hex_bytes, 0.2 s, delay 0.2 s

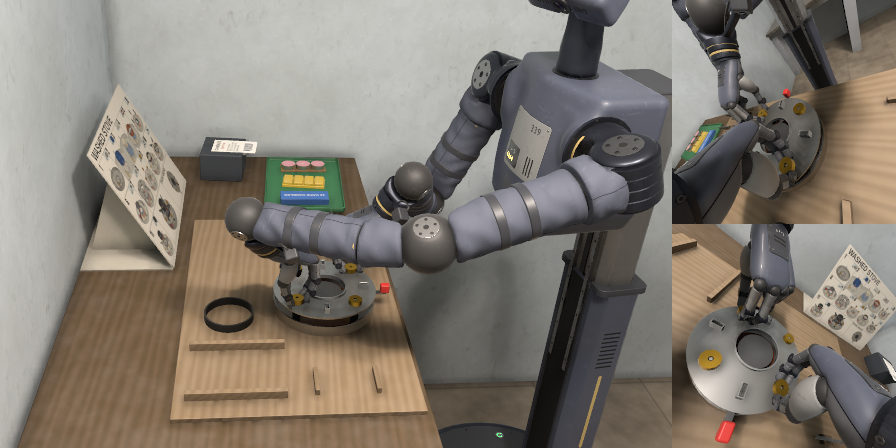R 75 804 1283, 0 100 0, -99 0 11, 18, tips 14 31 124, 24 64 125, 6 65 125, -11 43 56, -22 42 51. L -28 803 1164, 0 100 1, -76 1 -65, 18, tips 15 -29 124, 23 -62 125, 6 -64 125, -10 -43 56, -22 -42 51. Base. Camera 1732, 3 48 87, 100 -5 0

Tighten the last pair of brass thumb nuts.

7FC8028017FD804660F677F17A781080A82280380182380A80080080080080080080A80480380080E677F7B80C83480D8077F28098067EE80E800800800800800800800800800
